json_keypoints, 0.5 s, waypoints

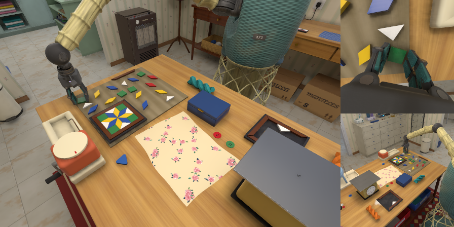R 768 -750 31, 0 0 -100, 69 -72 0, 48. Base. Camera 1185 -67 577, -64 -29 -71, -40 92 -1
{"arm": {"points": [768.1, -749.8, 150.8, 744.9, -725.2, 30.8, 791.7, -774.2, 30.8]}, "base": [0.0, 0.0, 0.000]}

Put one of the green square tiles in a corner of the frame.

{"arm": {"points": [767.7, -750.2, 151.8, 749.5, -729.9, 31.8, 786.7, -768.8, 31.7]}, "base": [0.2, 0.0, 0.000]}
